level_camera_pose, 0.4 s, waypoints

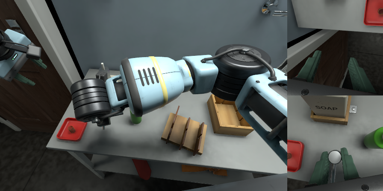R -126 414 263, -10 90 42, 97 -1 24, 23. L -331 287 330, -7 92 38, -36 34 -87, 52. Base. Head -8 50. Camera 522, 0 77 64, 100 0 0
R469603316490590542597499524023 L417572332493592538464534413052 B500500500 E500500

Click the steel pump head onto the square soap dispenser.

R466573338492591541598499522000 L417572332493592539464534413052
